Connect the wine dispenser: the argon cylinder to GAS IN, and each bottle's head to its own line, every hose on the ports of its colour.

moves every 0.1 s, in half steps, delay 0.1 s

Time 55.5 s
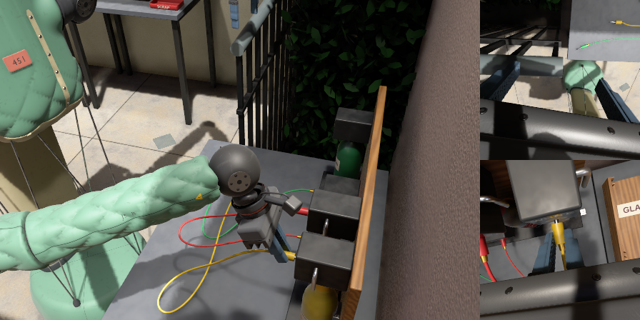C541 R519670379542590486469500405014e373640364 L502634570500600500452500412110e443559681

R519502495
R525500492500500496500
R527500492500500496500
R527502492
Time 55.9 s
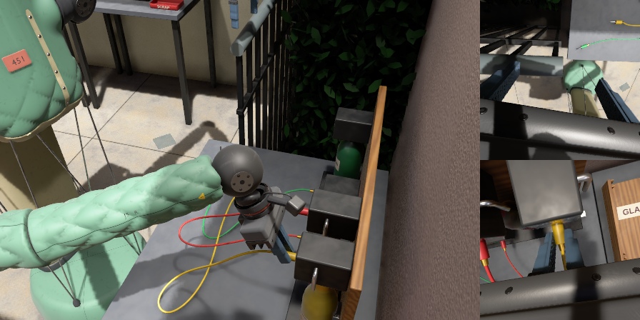C541 R520670379541590486469499405014e375639365 L502634570500600500452500412110e443558680

hold
hold
hold
R509500496500500494500
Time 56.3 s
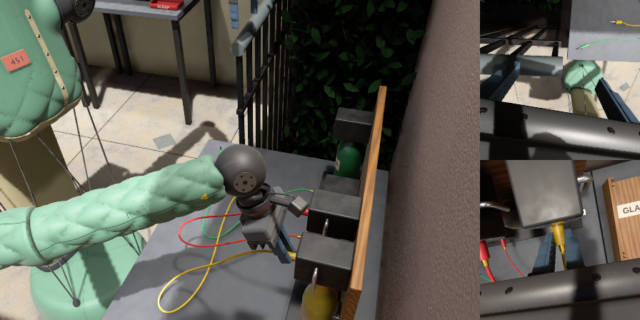C541 R520670378539591486469499405014e376639365 L502634570500600500452500412110e444558680

R498500501501500497500
R495498504500500500500
hold
hold
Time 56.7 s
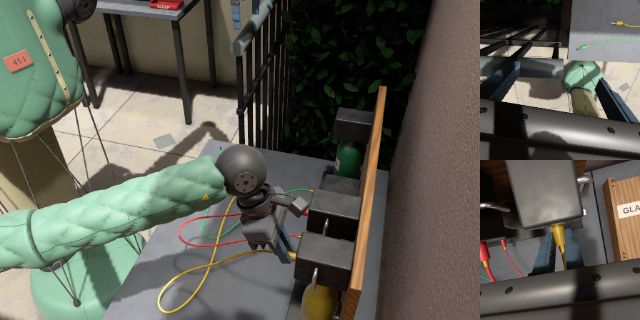C541 R520670378539591486468499405014e375639365 L503635570500600500452500412110e443558680

hold
R499500503502498499516
R501498502
R501496502
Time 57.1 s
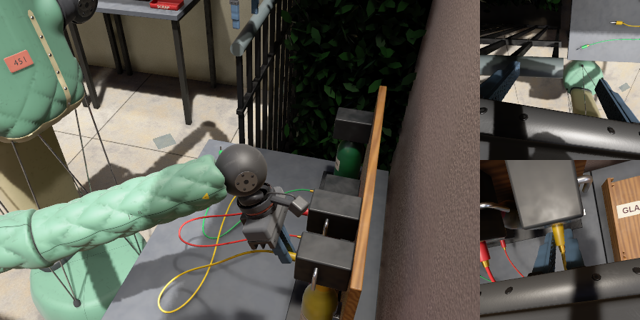C541 R520670378539591486468499405014e375639364 L503634570500600500452500412110e443559681

R498492501
R492478501
R482464503
R450458515500492500500
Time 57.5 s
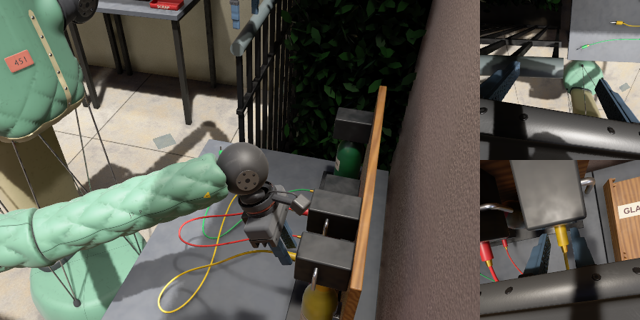C541 R521669379539591487469499405030e375638365 L503635570500600500452500412110e443559681

R417460528500482500500e448492471
R396474541502476499500e428498464
R389490556502470499500
R413512581500464500500
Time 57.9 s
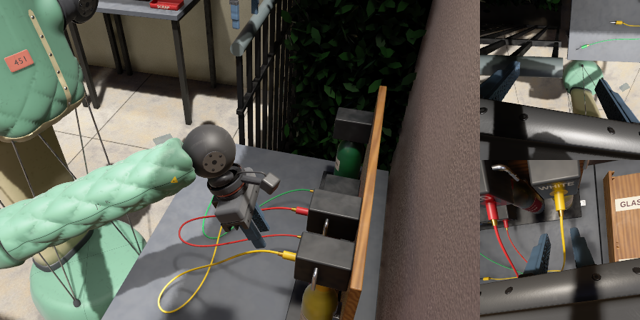C541 R505661385541591491480499402030e362636357 L503634570500600500452500412110e443559681

R442526606501458502500
R474540622501458502500
R496544624503460501500e536530520
R503546630503460501500e549528526
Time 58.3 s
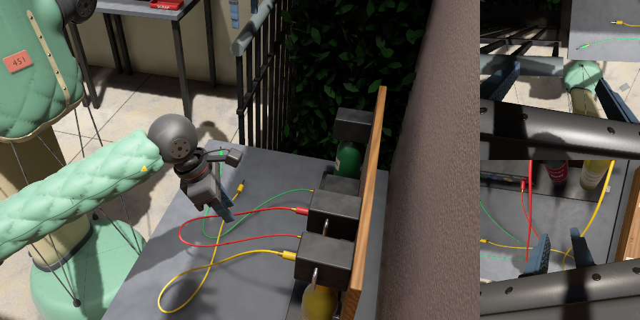C541 R492666406542591503509499400030e355641356 L503634570500600500452500412110e443559681

R501542624500462500500e549530528
R498546623500460500500e554536533
R499548618502460499500e555536537
R498554617502460499500
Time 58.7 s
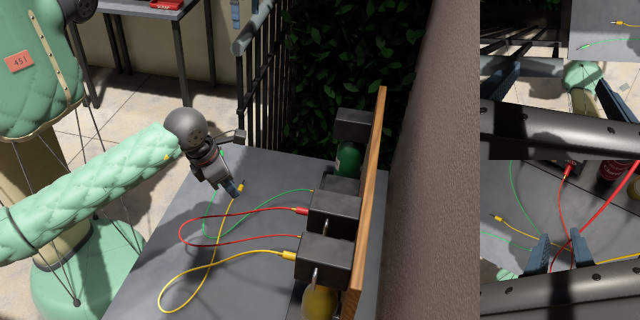C541 R493677433538591515538499407030e364647361 L503635570500600500452500412110e443559681

R499560614502460499500
R500568610500460500500
R499574603500460500500
R498584600502460499500
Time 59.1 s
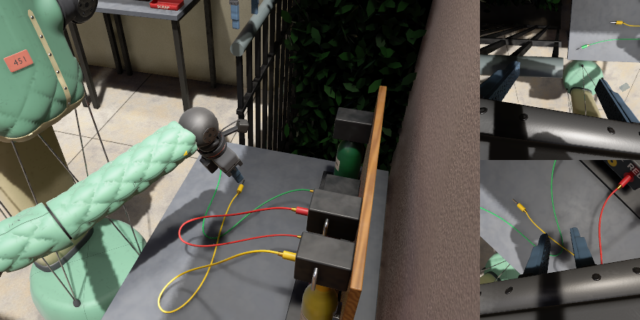C541 R494690458532591526564500423030e375655369 L503634570500600500452500412110e443558681

R498586593502460499500e548546552
R497592587500460500500e547544555
R499596580500460500500e544548558
R497594570502462499500e534550555
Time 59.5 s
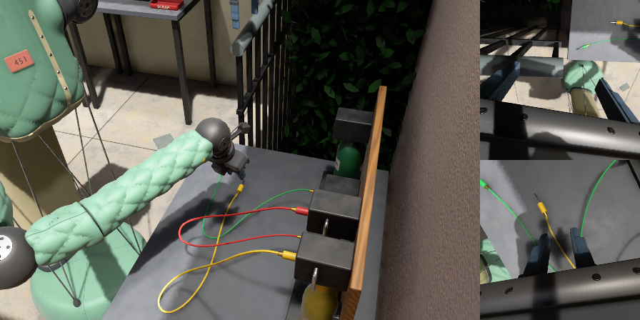C541 R494710480522591535584500446030e384665379 L503634570500600500452500412110e443558681

R494592562502466499500e532546554
R496568545499476498500
R498542527499484498500
R497516510
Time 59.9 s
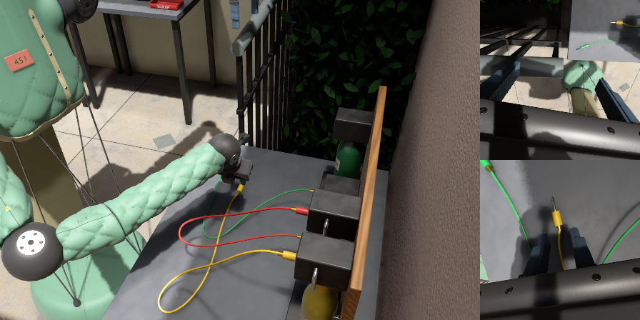C541 R494730493513591540595500468030e390674389 L503634570500600500452500412110e443558680

R494502502500498500500
R497496499
hold
R498500501
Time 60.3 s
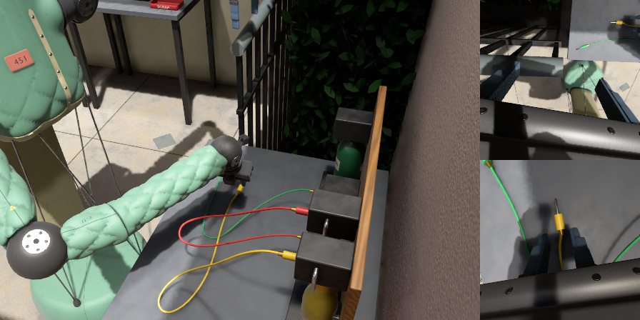C541 R494732494512591540596500472030e390675390 L503634570500600500452500412110e443558680

R498516505500502500500
R498534511502504499500
R500548517
R504552520
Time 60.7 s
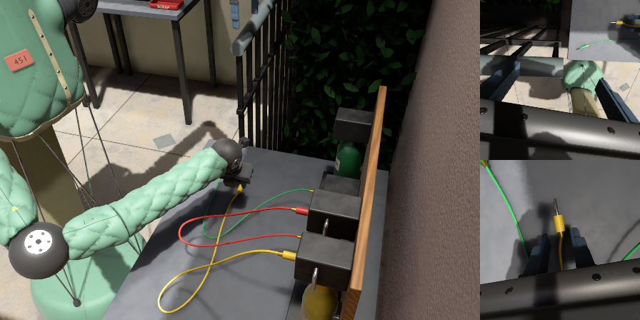C541 R494736496512591540595500470030e390678392 L503634570500600500452500412110e443558681

R502540516500502500500
R501520508
R500508504
hold
